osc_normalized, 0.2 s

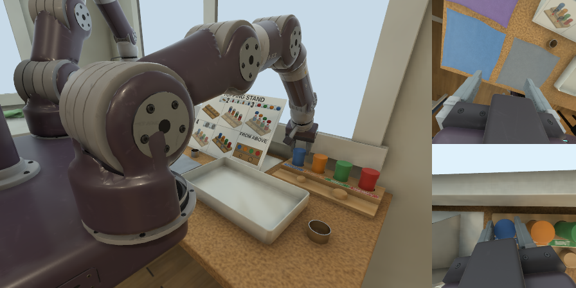R 709 -121 91, 49 10 -87, 19 -98 -1, 45. L 361 433 245, 8 2 -100, 18 -98 0, 94. Base. Camera -31 -401 393, 67 65 -37, 70 -71 2

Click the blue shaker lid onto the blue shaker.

[-0.004, 0.000, 0.031, 0.000, 0.000, 0.000, 0.26, 0.002, 0.000, -0.001, 0.000, 0.000, 0.000, -1.00, 0.000, 0.000, 0.000]
